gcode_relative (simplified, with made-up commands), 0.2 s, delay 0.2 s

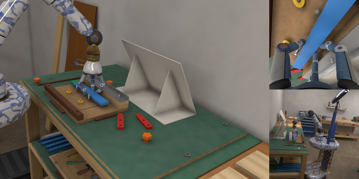R 478 -108 60, -6 -4 -100, 100 -1 -5, 39, tips 0 -35 147, 18 16 143, -18 16 144. Base. Camera -131 -1149 593, 59 70 -39, 78 -62 8

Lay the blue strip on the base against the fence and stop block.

G91 G1 X0.4 Y-0.3 Z-3.7 A0.0 B0.0 C0.0 S24.2
